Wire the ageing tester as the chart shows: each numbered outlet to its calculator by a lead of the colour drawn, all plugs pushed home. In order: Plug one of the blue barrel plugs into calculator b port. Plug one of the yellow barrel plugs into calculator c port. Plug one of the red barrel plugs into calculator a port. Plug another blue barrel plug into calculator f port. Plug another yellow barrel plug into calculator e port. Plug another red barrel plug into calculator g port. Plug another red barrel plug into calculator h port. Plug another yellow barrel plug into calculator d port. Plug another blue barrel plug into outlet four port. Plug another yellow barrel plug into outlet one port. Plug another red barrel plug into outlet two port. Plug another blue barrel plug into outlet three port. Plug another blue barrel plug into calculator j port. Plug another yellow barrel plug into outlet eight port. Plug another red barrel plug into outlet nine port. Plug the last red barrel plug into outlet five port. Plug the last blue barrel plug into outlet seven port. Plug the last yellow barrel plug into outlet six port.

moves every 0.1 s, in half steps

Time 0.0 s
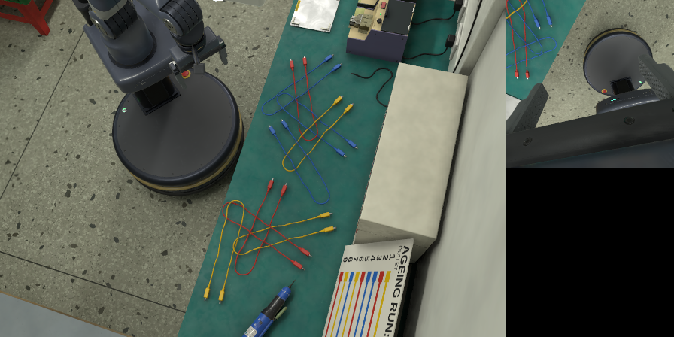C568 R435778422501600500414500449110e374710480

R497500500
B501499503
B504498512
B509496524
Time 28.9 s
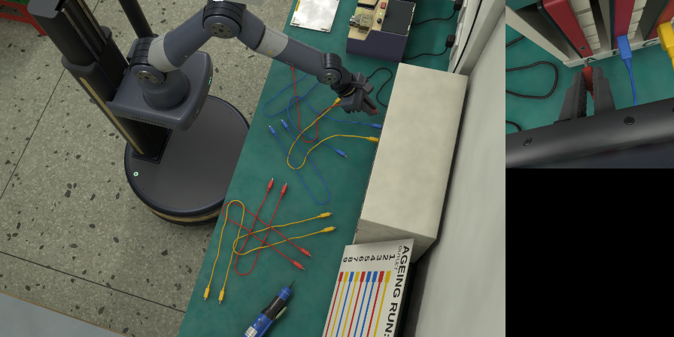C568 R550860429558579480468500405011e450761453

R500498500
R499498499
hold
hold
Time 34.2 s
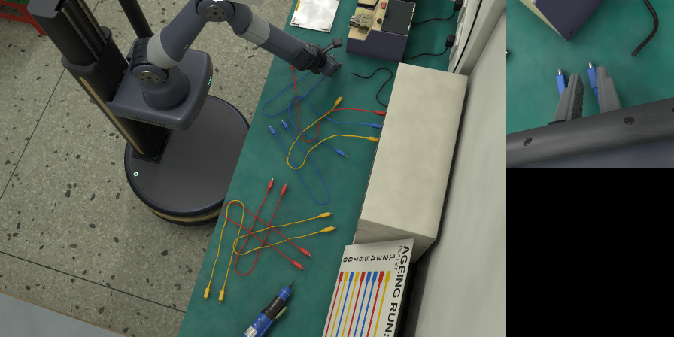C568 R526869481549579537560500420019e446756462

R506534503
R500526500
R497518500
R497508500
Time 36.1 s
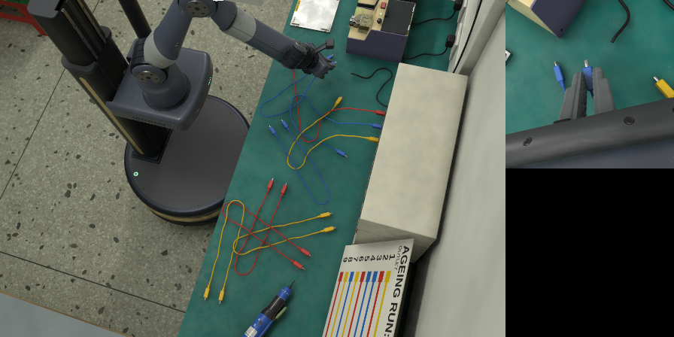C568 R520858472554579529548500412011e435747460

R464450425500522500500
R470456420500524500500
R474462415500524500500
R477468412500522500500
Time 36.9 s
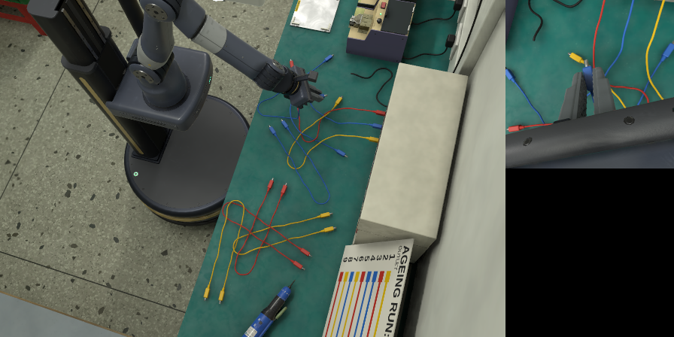C568 R509844434561579509514501401011e418739452

R485498404499524499500
R488506404497522500500
R492512402499524501500
R501518405500524500500
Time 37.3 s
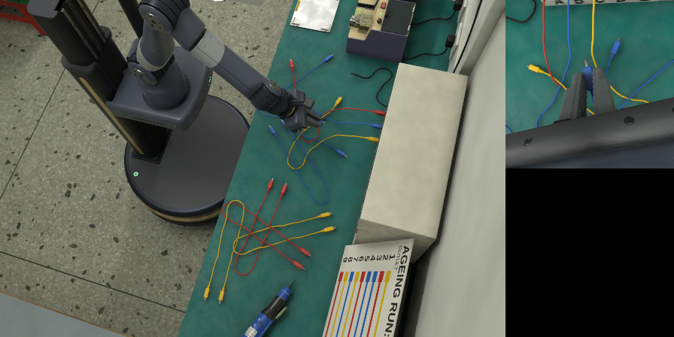C568 R507845413561579498497500400011e418741445

R509520408499522499500
R514524412500516500500
R519524424500508500500
R525520440499506501500
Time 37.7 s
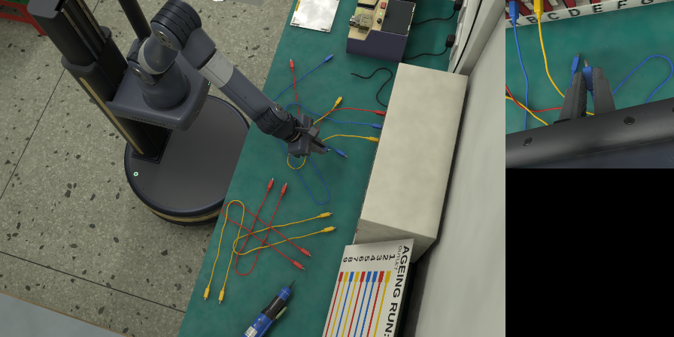C568 R510850394561579491485501401011e425747436

R529516456499510501500
R542518457499514499500
R555522450499516499500
R560524447500516500500
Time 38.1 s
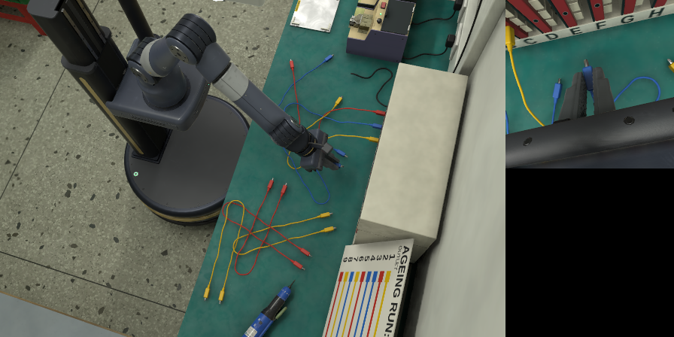C568 R518854384560579486477500403011e433754430

R559524452499516499500
R549518464499510499500
R537510480499504499500
R520504491
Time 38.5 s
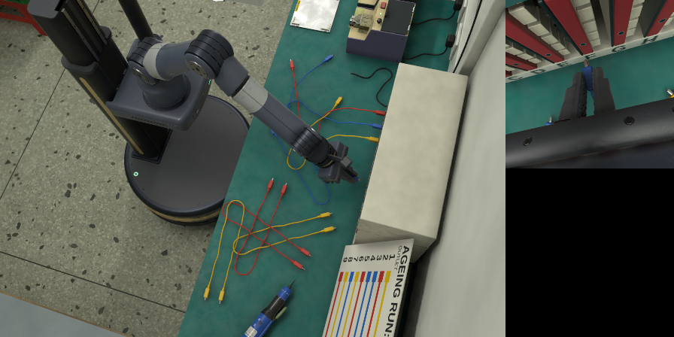C568 R531860375558579481468500405011e441764426

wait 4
R499498501
hold
hold
R499498501
hold
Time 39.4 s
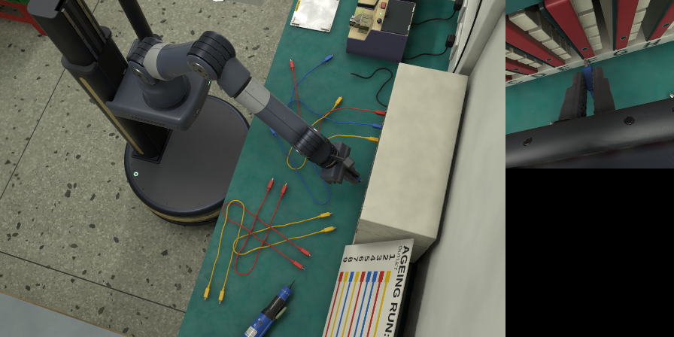C568 R532860375558579480468500405011e441764426

hold
R504498496
R510496493
R513496493
R514496494
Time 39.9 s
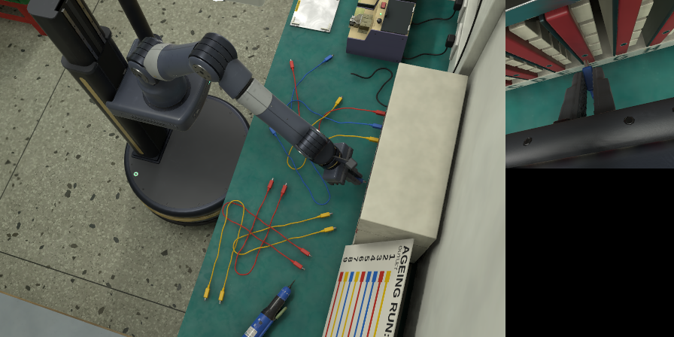C568 R534860374558579480468500405011e442766425

R516498496
R516498496
R517498494
R521498493
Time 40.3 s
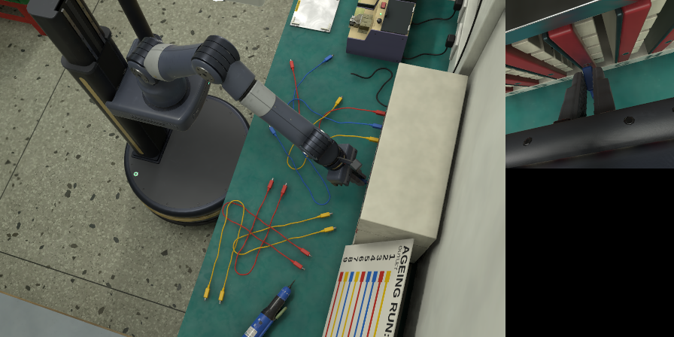C568 R536859373558579481468500405011e444768425

hold
hold
R513498496499500496500
R510498496
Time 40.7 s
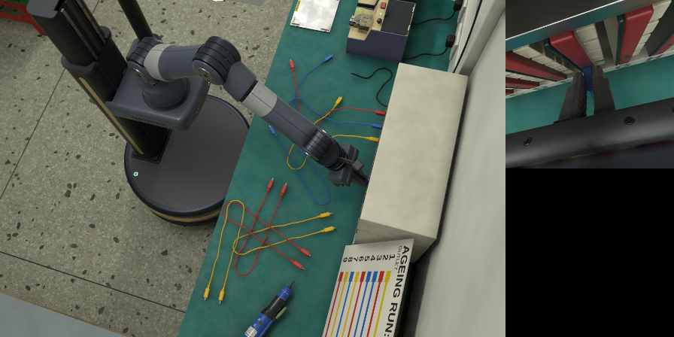C568 R537859373557580481468500405011e444768424

R504498499
R497498500
R496498501
hold
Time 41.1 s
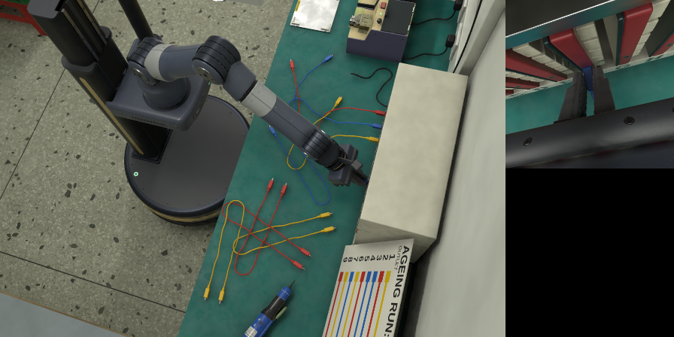C568 R537860373558579480468500405011e444768425

hold
hold
hold
R497498500500500500515
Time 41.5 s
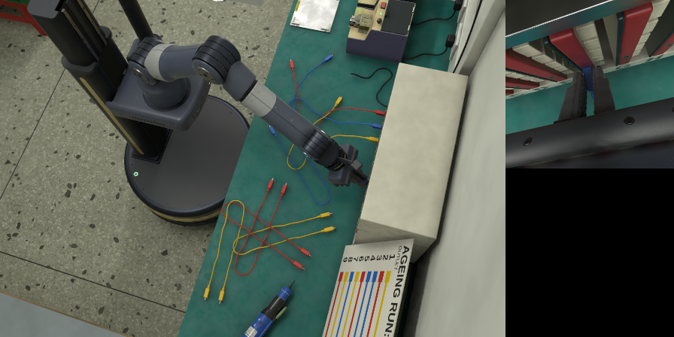C568 R537860373558579480468500405011e444768425

R496498501500500500513
hold
hold
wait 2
R483480503500498500500
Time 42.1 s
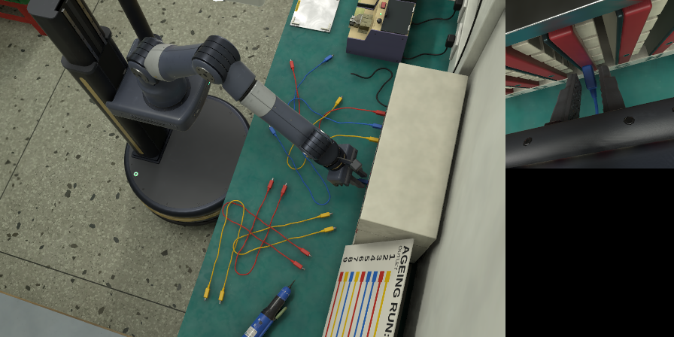C568 R536860373558579480468500405024e444767425

R468462504501496501500
R458464497501490501500
R455480486500484503500
R450492473500478503500
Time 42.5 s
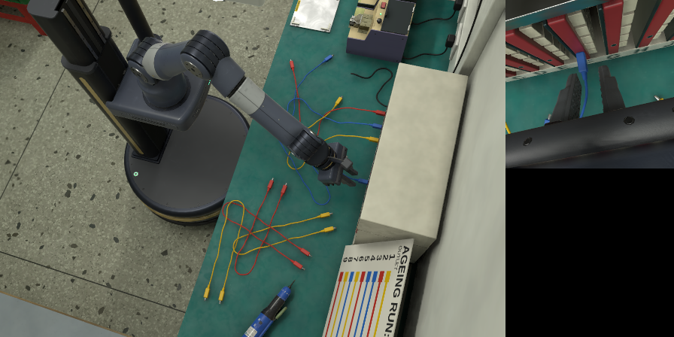C568 R528853372559580485475500403024e437761424

R446502466501472504500
R440518455501468501500
R437532447501464501500
R436538442501460499500
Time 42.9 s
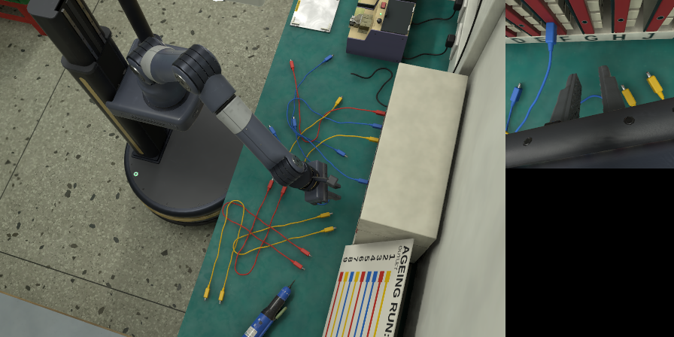C568 R516857362559581499499500400024e432765415

R439536448501462496500
R453532462500472494500
R470528479501482496500
R486516492
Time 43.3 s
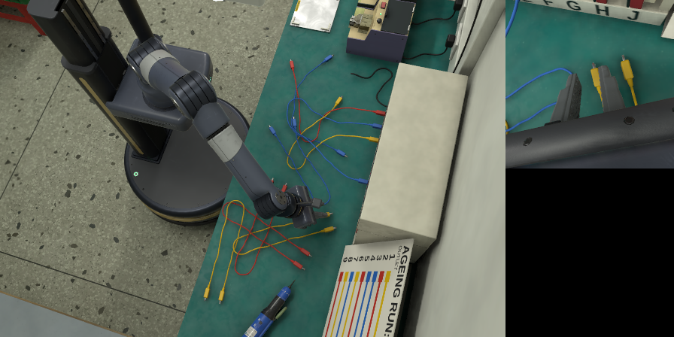C568 R506864354560579512520500402024e429773404

hold
hold
R509516503497502500495
R516532504
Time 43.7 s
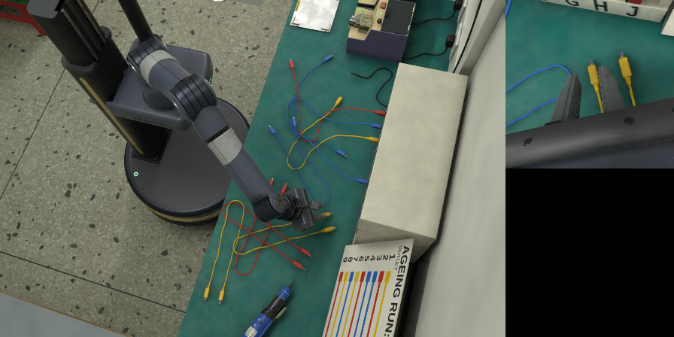C568 R506867353560579513521500402023e429774403

R513538504500502500500
R506534500
R501526501
R499520501
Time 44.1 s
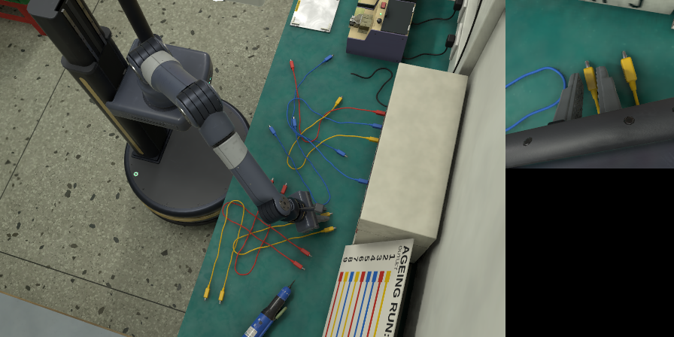C568 R508874353560579512520500402019e432779401

R499510501
hold
hold
R499498501499500501481
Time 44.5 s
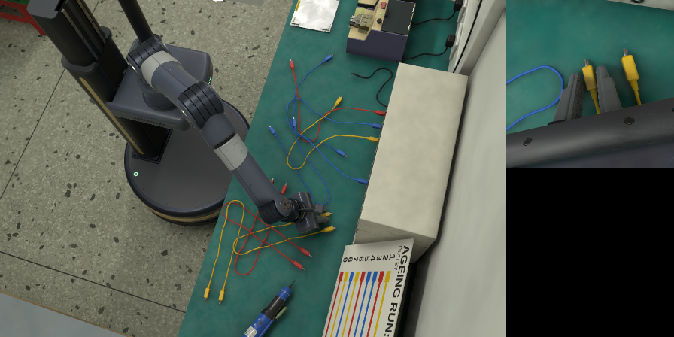C568 R508876353560579512520500402018e432780401

hold
hold
hold
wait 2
R499474501500504500500
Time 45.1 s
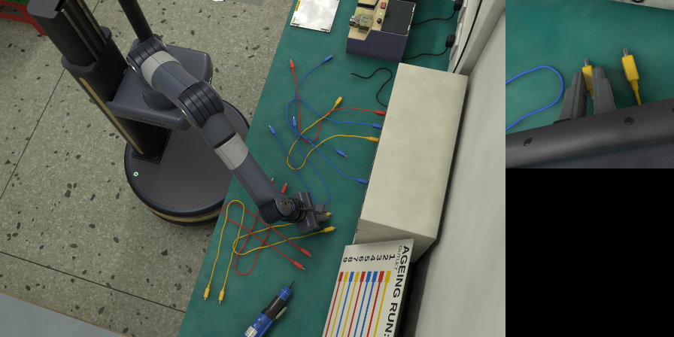C568 R508876353560579512520500402011e432780401

R500450503500508500500
R507442513499512501500
R516450524497516503500
R530452538497520503500
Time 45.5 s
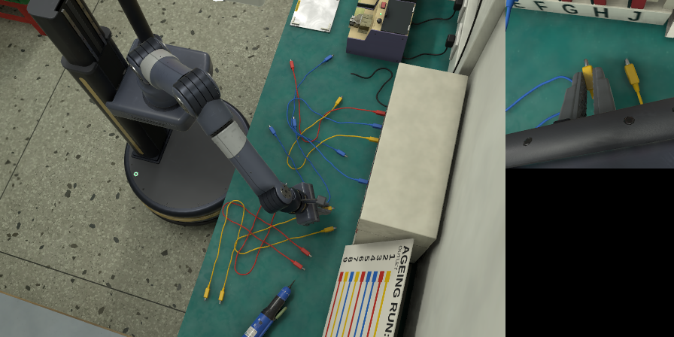C568 R510865356560580506511499401011e431771407

R540452551499524501500
R546450559499526501500
R546452562500526500500
R546462565500524497500
